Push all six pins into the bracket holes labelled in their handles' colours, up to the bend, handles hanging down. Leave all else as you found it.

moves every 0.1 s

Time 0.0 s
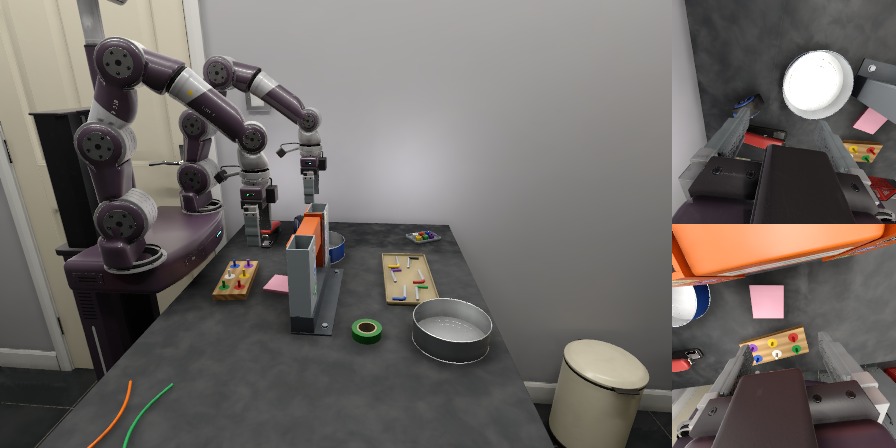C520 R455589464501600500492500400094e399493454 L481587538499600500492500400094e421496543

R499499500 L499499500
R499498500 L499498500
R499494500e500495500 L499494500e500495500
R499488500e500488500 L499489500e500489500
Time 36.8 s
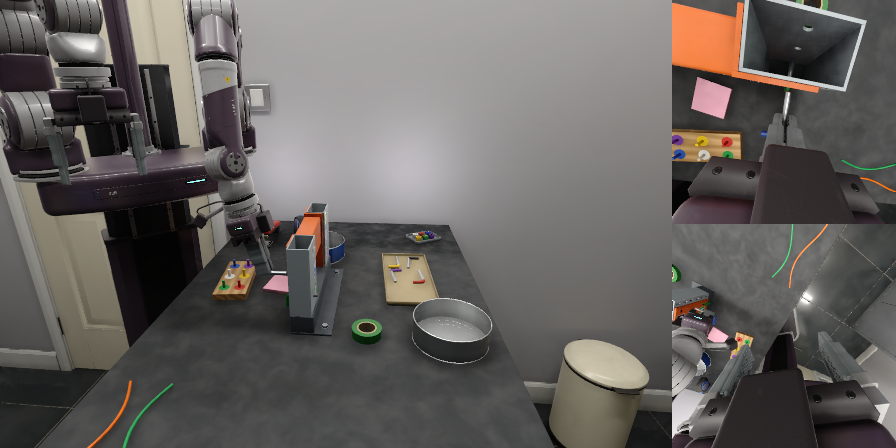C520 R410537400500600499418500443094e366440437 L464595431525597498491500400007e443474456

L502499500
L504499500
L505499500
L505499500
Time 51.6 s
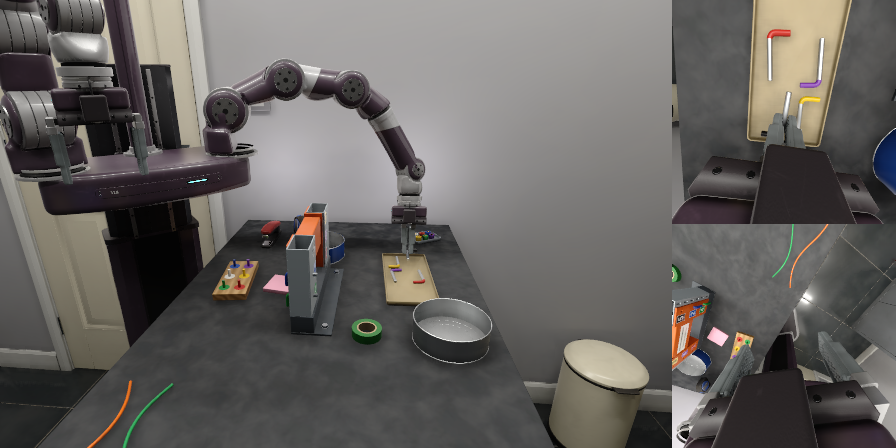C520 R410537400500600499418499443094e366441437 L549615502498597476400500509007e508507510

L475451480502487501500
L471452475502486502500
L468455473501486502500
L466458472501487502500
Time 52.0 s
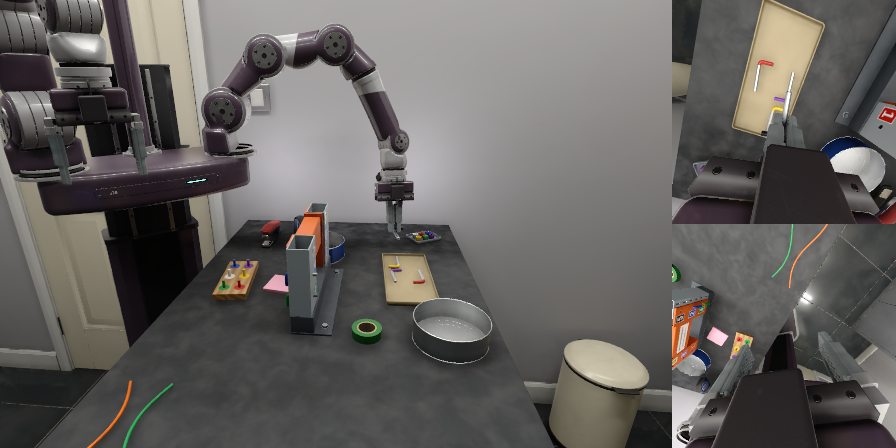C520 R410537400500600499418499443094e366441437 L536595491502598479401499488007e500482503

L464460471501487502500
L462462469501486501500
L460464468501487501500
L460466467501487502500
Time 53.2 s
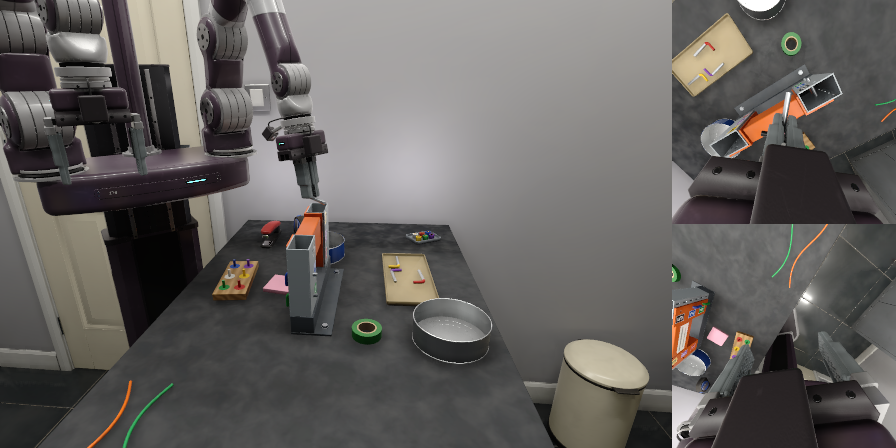C520 R410537400500600499418499443094e366441437 L484559447514598489430502429007e452444481

L453492462499481501500
L453500461499480500500
L454509462498478499500
L459521465497476499500
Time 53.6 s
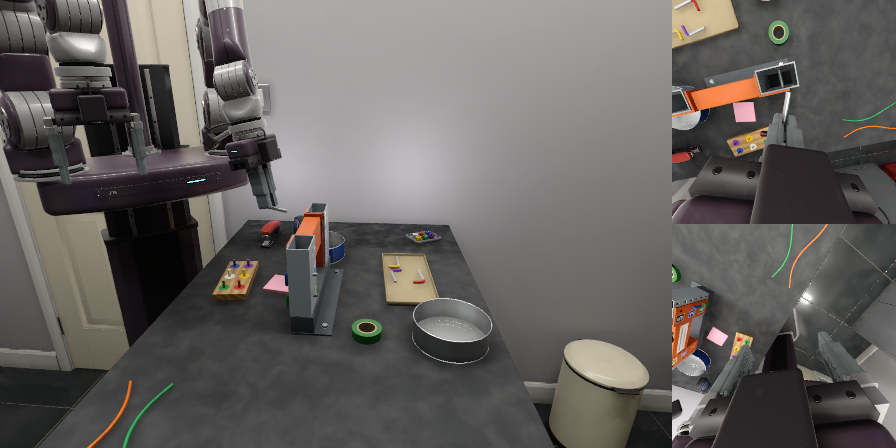C520 R410537400500600499418500443094e366441437 L465561431520598494457503410007e443446473

L467531471497475499500
L479536480497477498500e493525460
L491535488497481498500e496525464
Re500500500 L499528495498488499500e500521477
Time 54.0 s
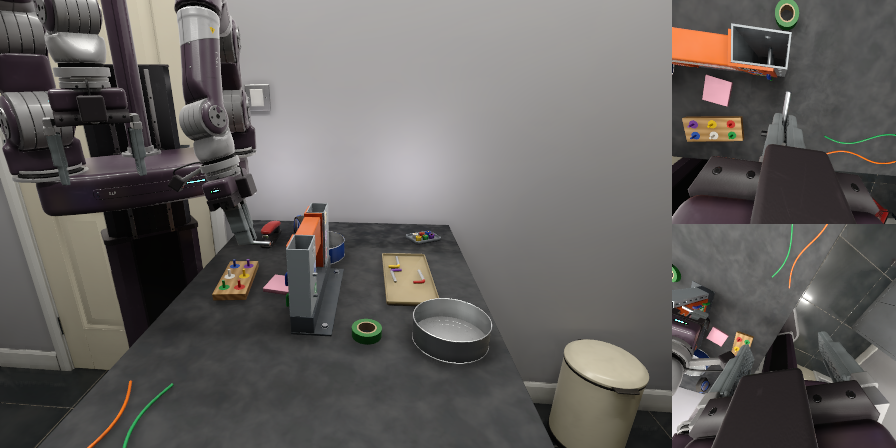C520 R410537399500600499418500443094e366441437 L458576422524597499487502401007e439456456

L503518499498493499500
L503508501
L501502501
L499500501500500500500
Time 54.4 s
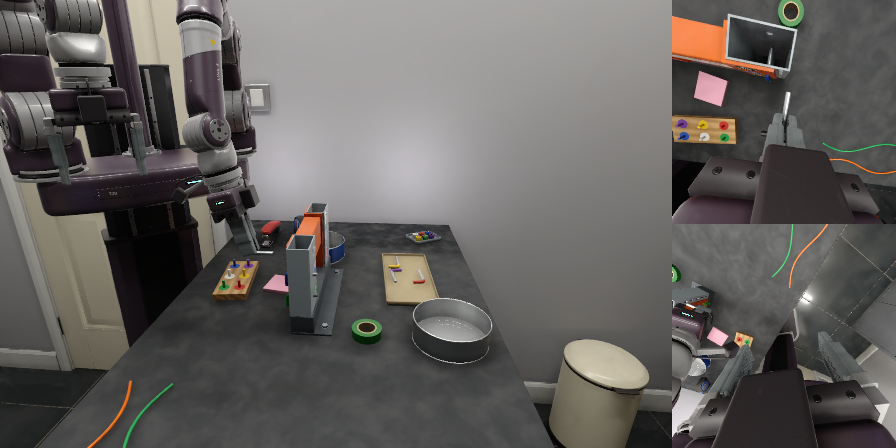C520 R410537400500600499418500443094e366441437 L459579422525597498491501400007e440461453

hold
hold
L500499501
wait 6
L500500502
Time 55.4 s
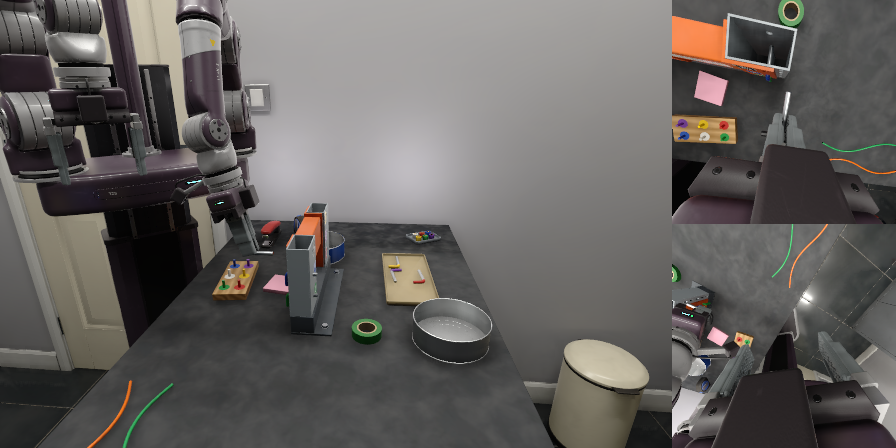C520 R410537400500600499418500443094e366441437 L459579422525597498491501400007e440461453

hold
L500499501
hold
L500500502
L502503510
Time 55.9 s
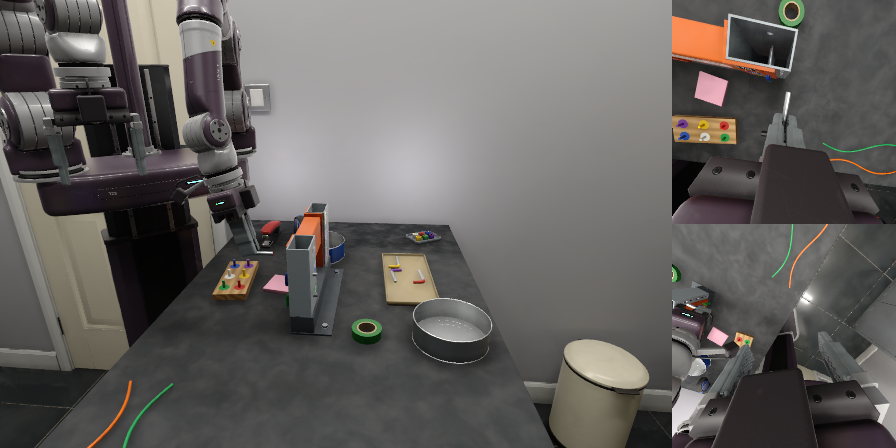C520 R410537400500600499418500443094e366441437 L460580423525597499491501400007e440461453

L504505519500501500500
L505506522
L506505519500501500500
L507503511
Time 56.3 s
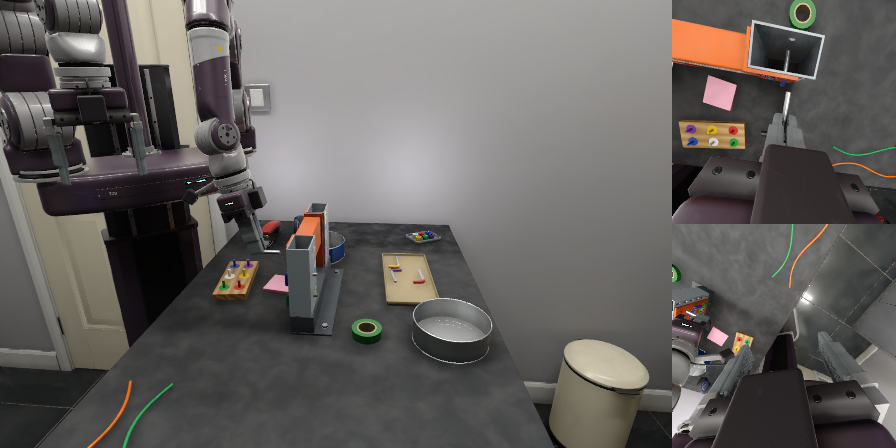C520 R410537400500600499418500443094e366441437 L462582430525597498490500401007e442462456

L508501504
hold
hold
L500499501
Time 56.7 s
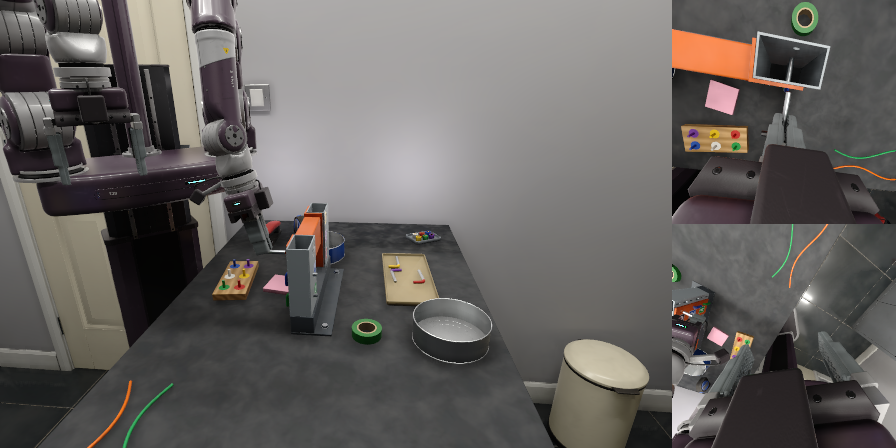C520 R410537400500600499418500443094e366441437 L464583431525597498490501401007e443462457

hold
hold
hold
L502499501
L504499501
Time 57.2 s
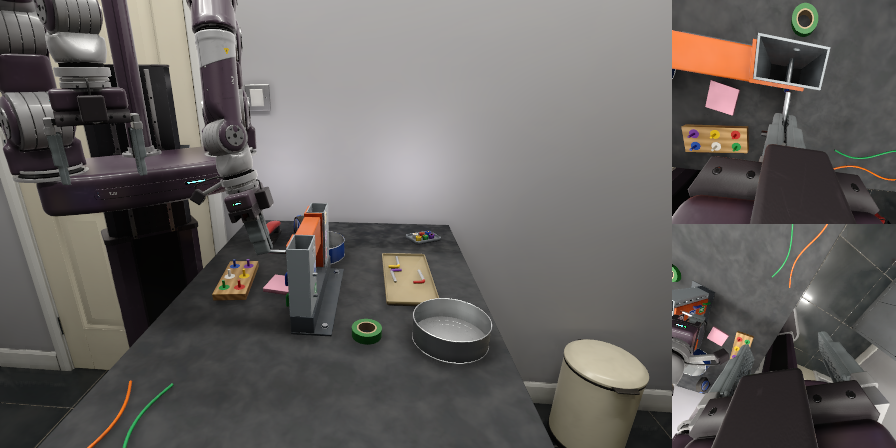C520 R410537400500600499418500443094e366441437 L465583431525597498490501401007e444462457

L505499500
L505499500
L505499500
hold
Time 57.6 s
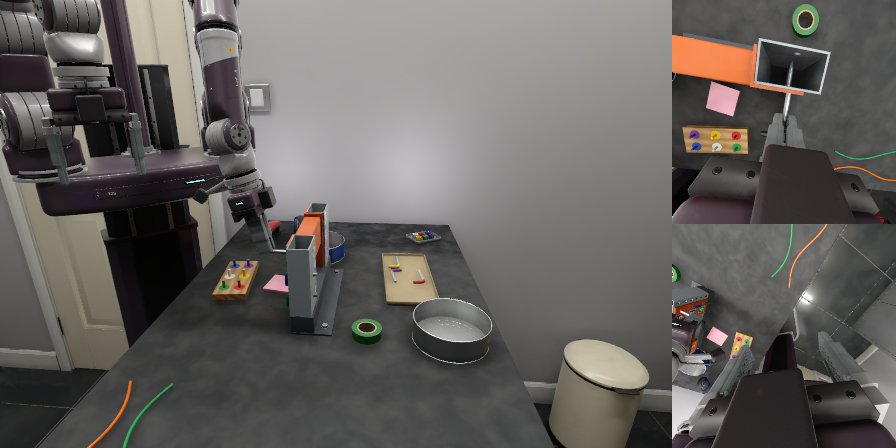C520 R409537400500600499418500443094e366441437 L465583432524597498490501401007e445462457

hold
hold
hold
L500499500
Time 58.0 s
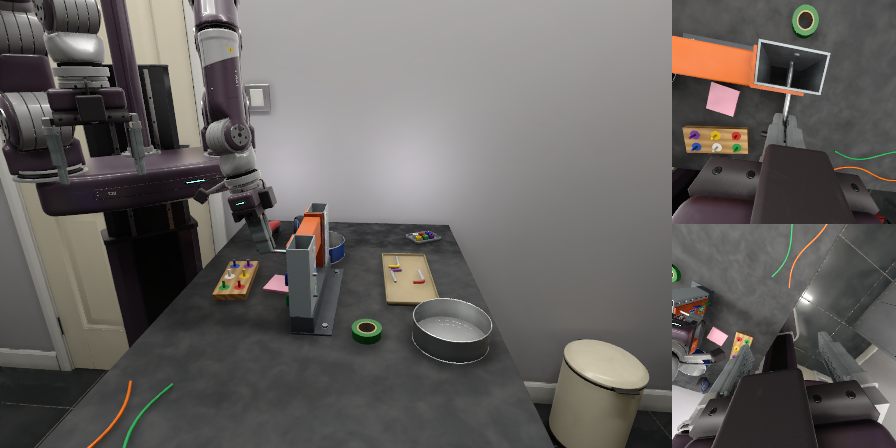C520 R409537400500600499418500443094e366441437 L466583432524597498490501401007e445462457

L498499500
L498500500
L499500500
L501499500
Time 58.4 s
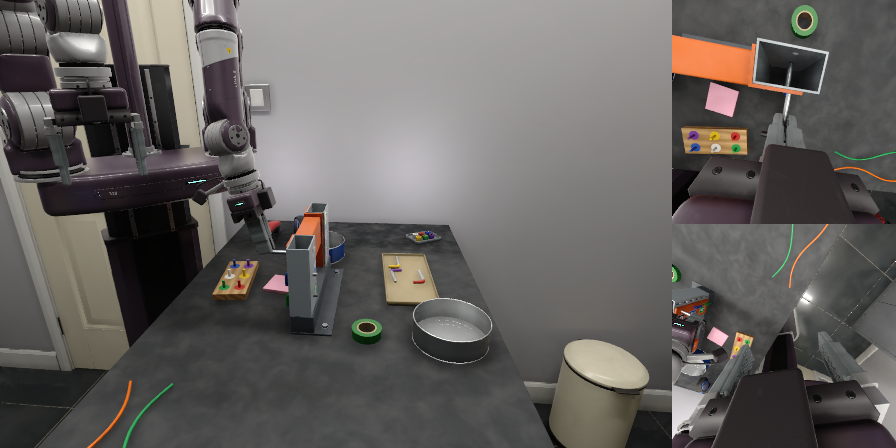C520 R410537400500600499418500443094e366441437 L466583431525597498489501401007e444462457

L504499500
hold
hold
hold
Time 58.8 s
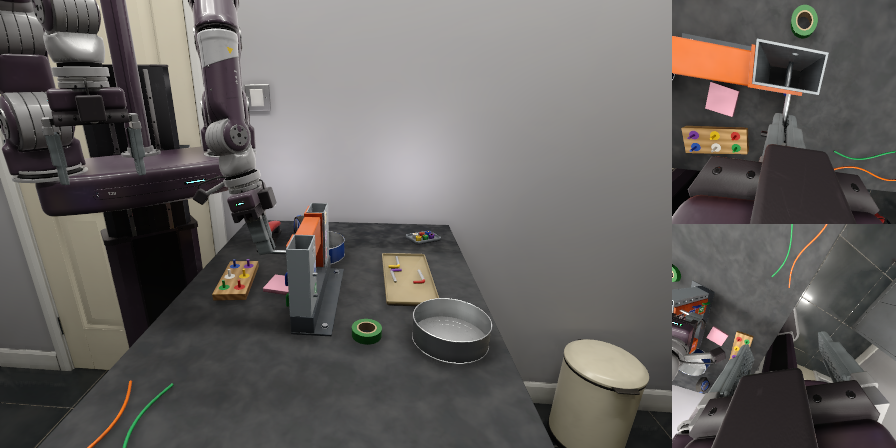C520 R409537400500600499418500443094e366441437 L466583431524597498489501401007e445462456

L500499500
L498499501
L497499501
L498499502
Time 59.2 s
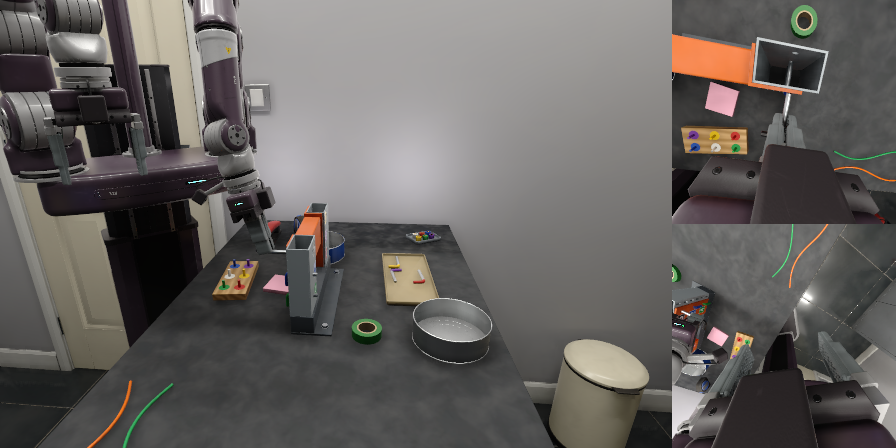C520 R410537400500600499418500443094e366441437 L465583431525597498490501401007e444462457

hold
hold
hold
L501500501
L502499501
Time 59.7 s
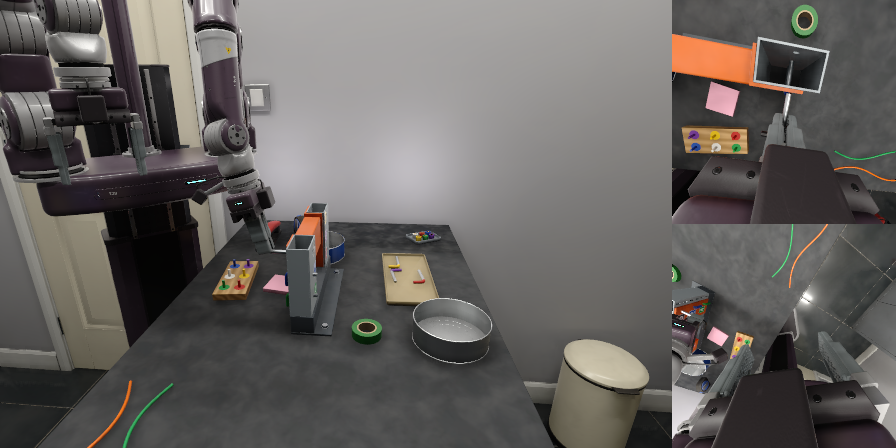C520 R410537400500600499418500443094e366441437 L465583431525597498490501401007e444462457

L503499501
L503499500
L502499500
hold
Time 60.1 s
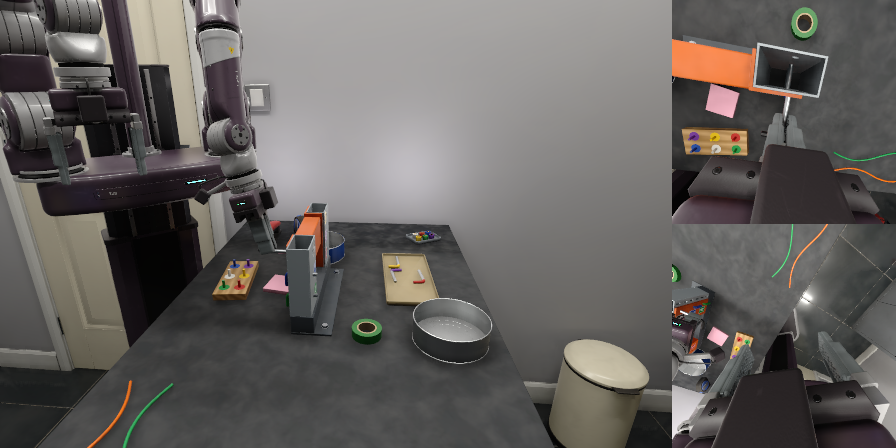C520 R410537400500600499418500443094e366441437 L467583431525597498490501401007e445462457

hold
hold
L505499500
L511499500
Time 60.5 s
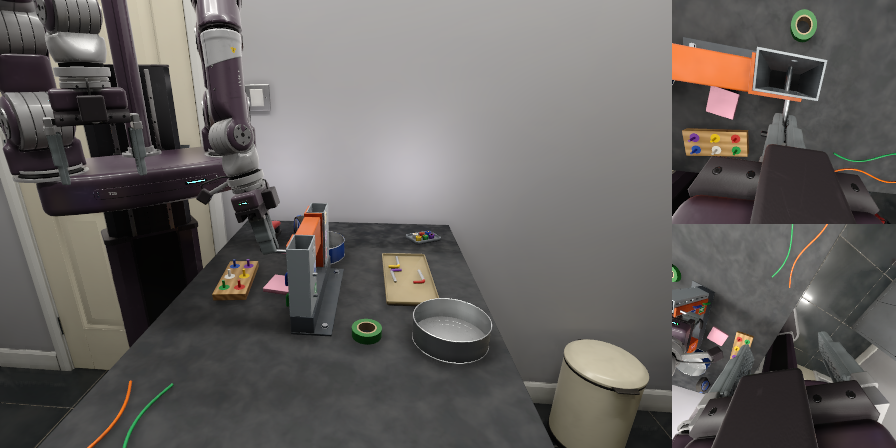C520 R410537400500600499418500443094e366441437 L468583431525597498489501401007e446462457

L513499500
L511499500
L507500500
L502500501500500499533
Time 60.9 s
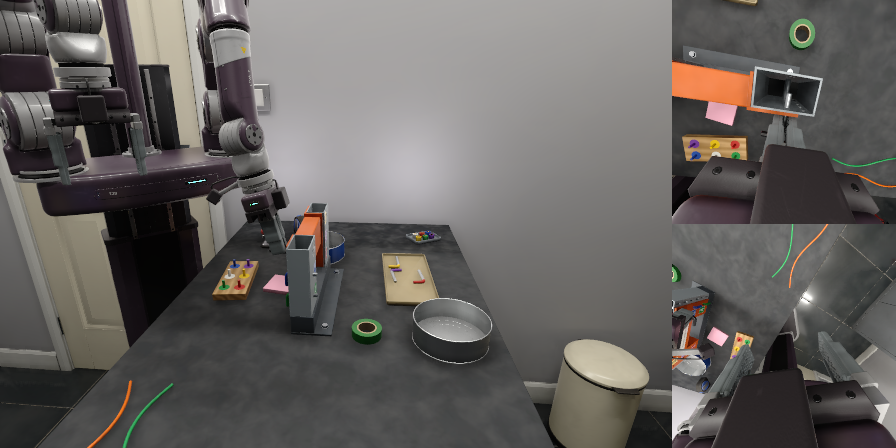C520 R410537400500600499418500443094e366441437 L472583431525597498489501401009e449462456

hold
hold
hold
L500498500
L499493500
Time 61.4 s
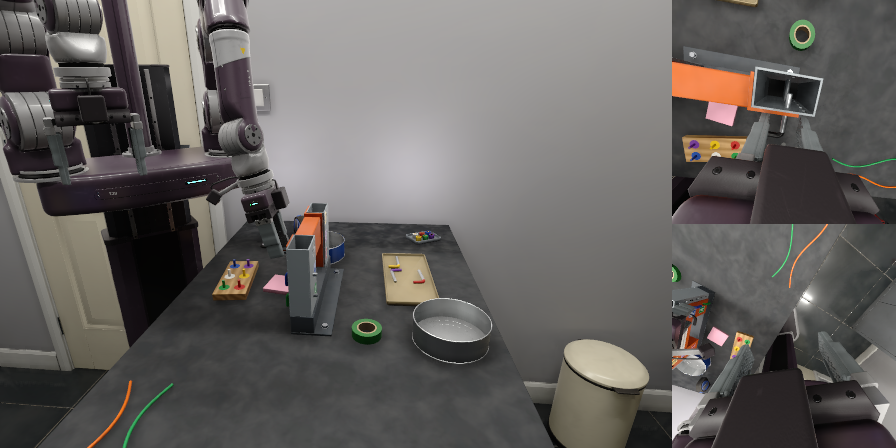C520 R410537400500600499418500443094e366441437 L472582431525597498489501401040e448462457

L497488501
L488491502499499496500
L479499503499498493500
L484508503
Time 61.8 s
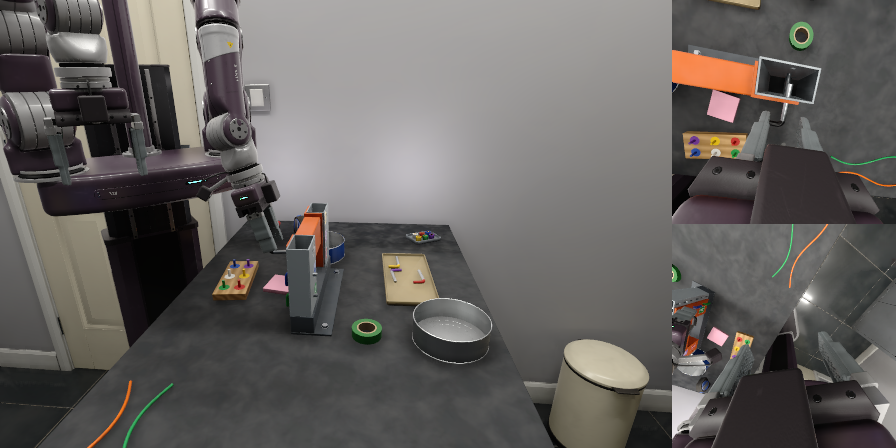C520 R410537400500600499418500443094e366441437 L468580431531595498491500400040e443461459

L495515501
L501516500500500500500
L501513501
L500506501
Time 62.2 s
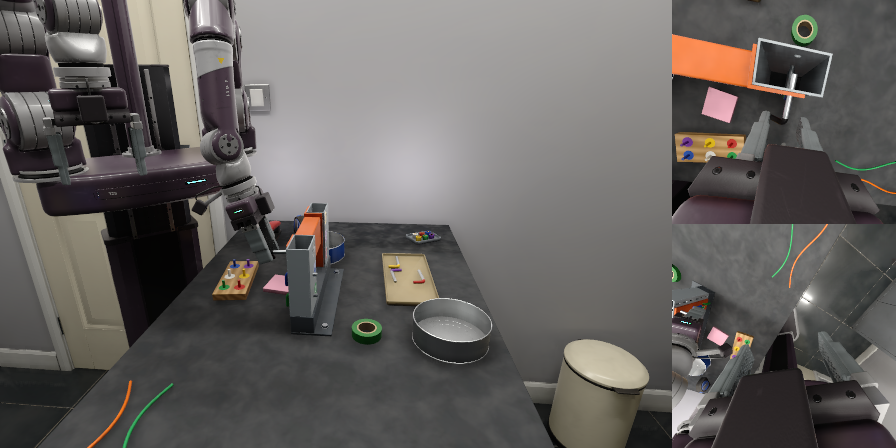C520 R410537400500600499418500443094e366441437 L467586431532595498491501400040e442467457

hold
hold
L499499501500500500460
hold
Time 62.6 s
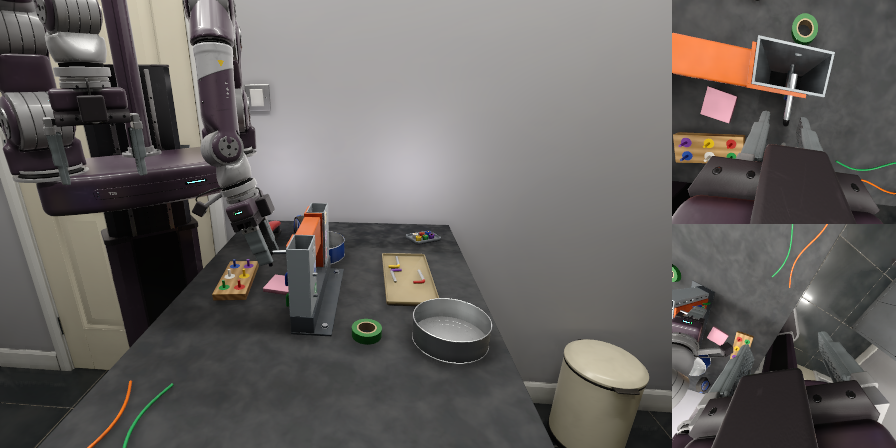C520 R410537400500600499418500443094e366441437 L466587431532595498491501400032e442467457

hold
hold
L500500500500500500525
hold
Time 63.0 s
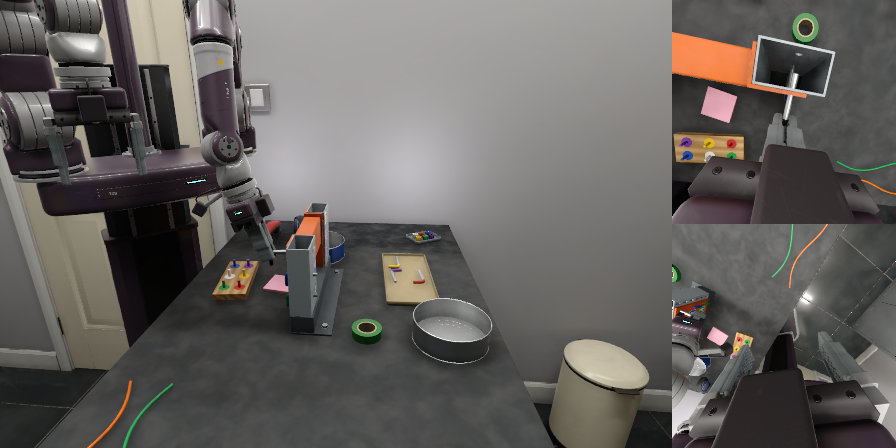C520 R410537400500600499418500443094e366441437 L466587431532595498491501400012e442467457

hold
L500499501
hold
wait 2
L500500501500500500468
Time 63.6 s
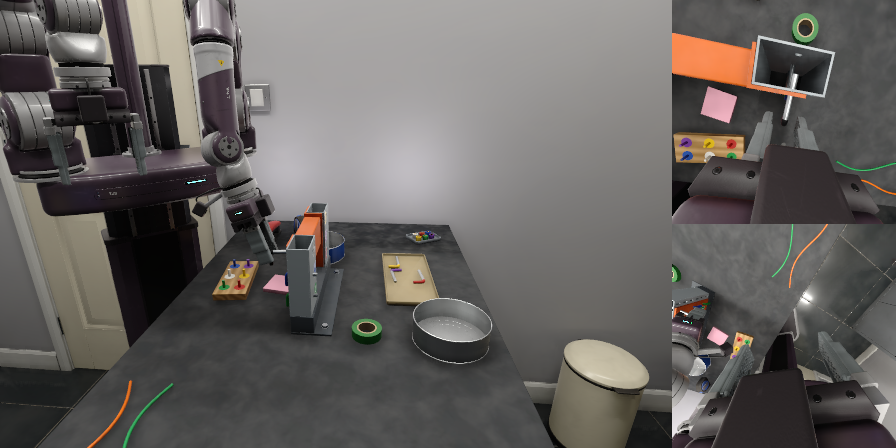C520 R410537400500600499418500443094e366441437 L466587431532595498491501400032e442467457

hold
L500499500
hold
hold
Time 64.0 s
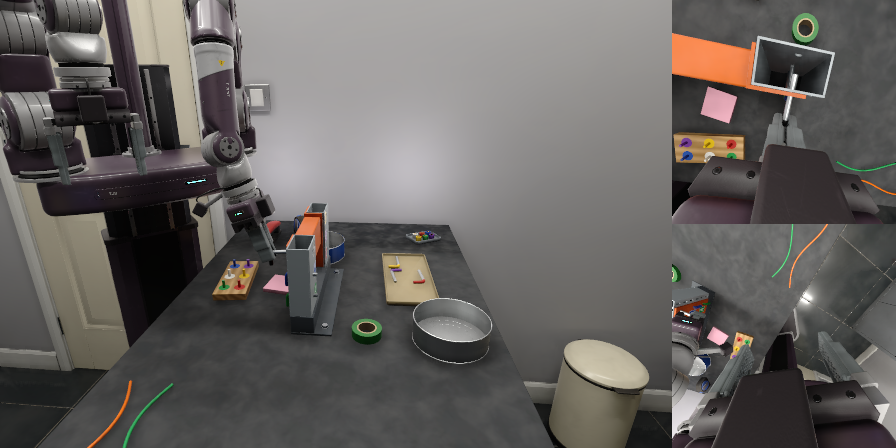C520 R410537400500600499418500443094e366441437 L467587431531595498491501400007e443467457

hold
L500498501500500501500
L501497501500500504500
L504497500500500505500
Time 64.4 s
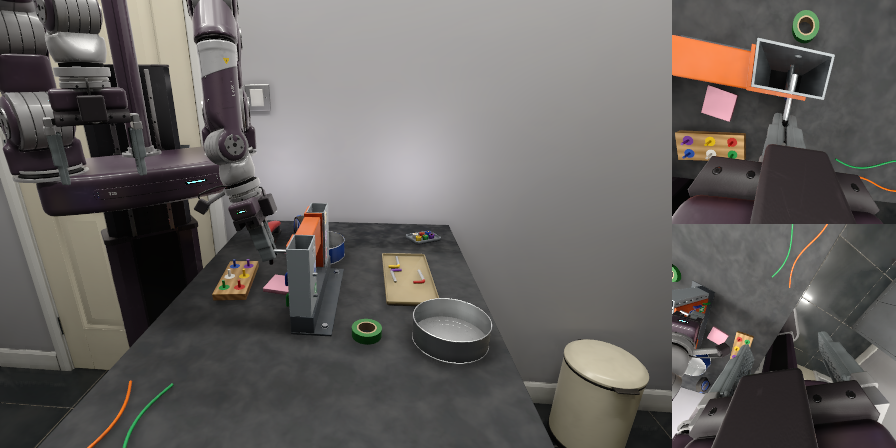C520 R410537400500600499418500443094e366441437 L467586431528596498491501400007e444466456

L507498500500500504500
L508499500500500503500
L509499500
L508499500
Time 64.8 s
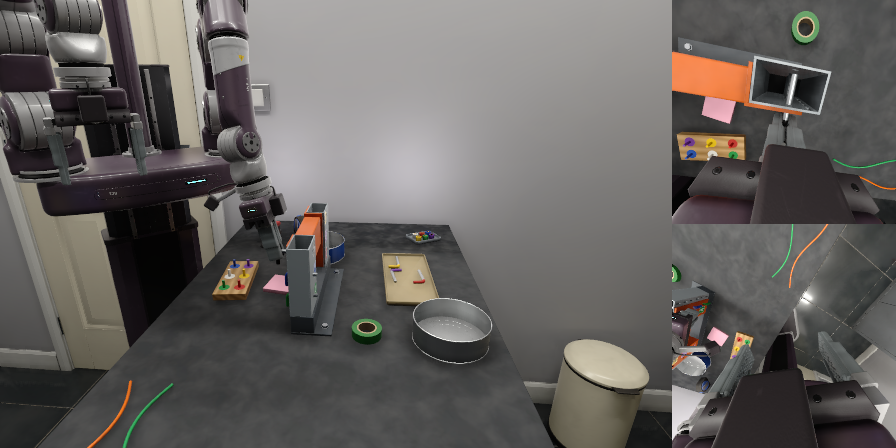C520 R410537400500600499418500443094e366441437 L471586431524597498491500400007e448465455

L508499500
L506499501
hold
hold
